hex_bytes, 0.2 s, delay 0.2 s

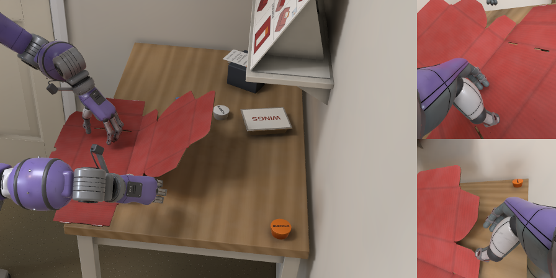R -117 1024 1083, -4 70 71, 100 8 -3, 45, tips 15 17 124, 21 77 125, 4 77 125, -12 77 122. L -264 1080 1347, -5 100 3, -88 -6 46, 61, tips 15 -9 124, 21 -83 125, 4 -86 126, -12 -85 122. Base. Camera 1892, 3 63 78, 100 -4 0

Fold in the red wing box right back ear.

7FC7F88078007C57F28868008008008008008008008008008008008007BF7C87F98127F09C65DC8008008008017F37FE800800800800800800800800800
